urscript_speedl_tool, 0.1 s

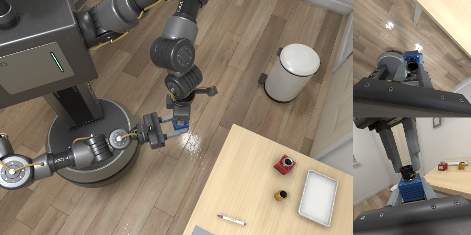R 30 830 388, 96 0 28, 28 -1 -96, 45. L 25 778 387, 0 100 0, -4 0 -100, 29. Camera 930, 1 90 44, 100 -1 0

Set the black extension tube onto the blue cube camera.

speedl(in_tool([0.000, 0.000, 0.000, 0.00, 0.00, 0.00]), a=5) # right
rq_move(174) # right
speedl(in_tool([0.001, -0.002, 0.003, -0.01, -0.03, 1.13]), a=5) # left
rq_move(165) # left
